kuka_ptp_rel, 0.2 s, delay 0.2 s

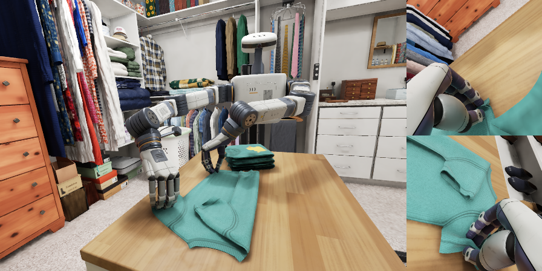R joints 81 39 -83 36 112 -57 -58, 739 -396 16, 8 -7 -99, 73 69 1, 9, tips 15 34 124, 20 59 125, 4 56 126, -13 53 122, -28 57 109. L joints 80 -19 -84 39 103 -60 -53, 539 -270 16, 7 -2 -100, 22 98 -1, 0, tips 14 -37 125, 21 -54 126, 3 -50 126, -13 -51 122, -28 -50 110. Torso joints 559. Base. Camera 1159 -267 282, -97 -6 -22, -5 100 -5

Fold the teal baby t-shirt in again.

R: PTP_REL {A1 0.02, A2 -0.12, A3 0.02, A4 -0.21, A5 0.02, A6 -0.05, A7 -0.08}
R: GRIP(0.3)
R: SET_thumb({thumb_x -0.1, thumb_y 2.8, thumb_z -0.2})
R: SET_index({index_x -0.6, index_y -2.7, index_z 0.4})
R: SET_middle({middle_x 0.0, middle_y -3.1, middle_z -0.2})
R: SET_little({little_x 0.0, little_y -1.5, little_z 0.0})
L: PTP_REL {A1 0.01, A2 -0.08, A3 0.03, A4 -0.14, A5 0.02, A6 -0.04, A7 -0.07}
L: SET_thumb({thumb_x 3.3, thumb_y -24.0, thumb_z -12.5})
L: SET_index({index_x -1.3, index_y 11.7, index_z -6.4})
L: SET_middle({middle_x 1.0, middle_y 7.1, middle_z -4.3})
